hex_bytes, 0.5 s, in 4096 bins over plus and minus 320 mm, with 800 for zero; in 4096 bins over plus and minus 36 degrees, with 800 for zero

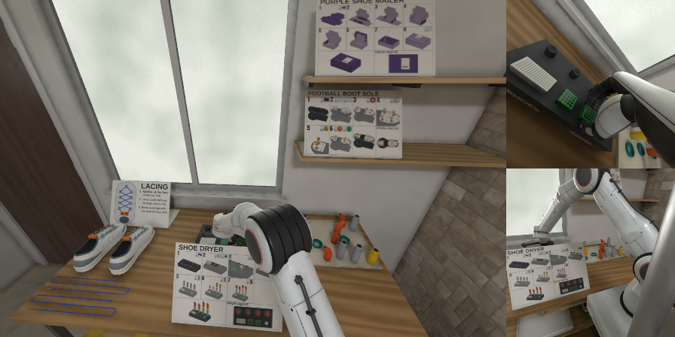R -80 770 670, 17 98 3, 5 -4 100, 36, tips 22 38 176, 34 95 178, 9 95 178, -15 60 79, -31 59 72. Base. Camera 853, 0 46 89, 100 0 0

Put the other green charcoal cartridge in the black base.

78784D7317F6817821A457F97CA80180283780380183D8038027FD81C8027F481A800800800
